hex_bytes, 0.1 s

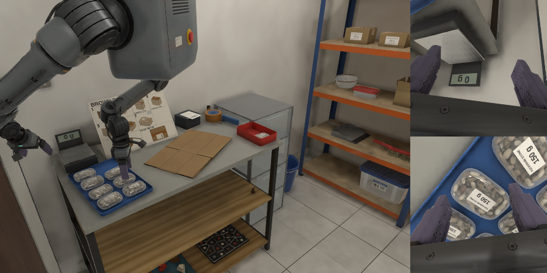R -359 652 1013, 0 100 0, 11 0 -99, 76. L -723 552 1023, -3 82 57, -100 0 -5, 94. Base. Camera 714, -2 44 90, 100 3 0

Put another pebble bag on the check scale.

7D88007FE8037FF6A0304800800800800800800000800800800
